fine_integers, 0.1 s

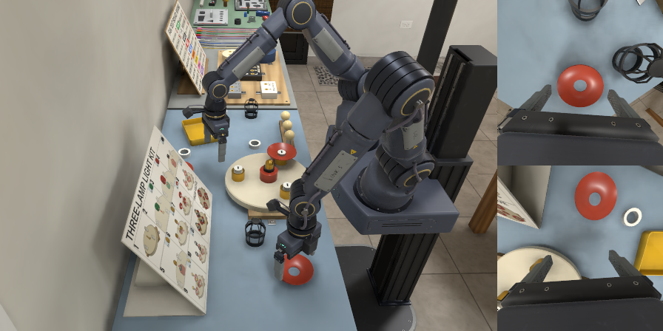R 541 -99 102, 4 2 -100, 39 -92 0, 110. L 330 325 41, 0 0 -100, -78 -62 0, 110. Base. Camera 504 967 854, -6 -79 -61, -100 5 2
54128,-9895,10153,-30694,-6218,-739,11000,33039,32529,4094,-28313,13613,27,10995,0,0,0

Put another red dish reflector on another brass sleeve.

59325,-9829,8186,-30644,-6211,-1022,11000,33045,32520,4088,-28319,13615,37,10995,6,0,0
